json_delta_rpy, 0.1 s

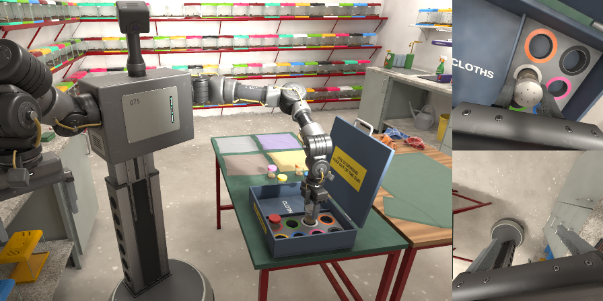R 474 -449 439, 0 0 -100, 0 -100 0, 110. L 569 397 84, 0 0 -100, 91 -41 0, 45. Base. Camera 1059 -509 799, -67 62 -42, 68 73 0

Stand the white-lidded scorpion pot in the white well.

{"left": {"position": {"x": 0.4, "y": -0.1, "z": -3.2}, "grip": 0.32}}
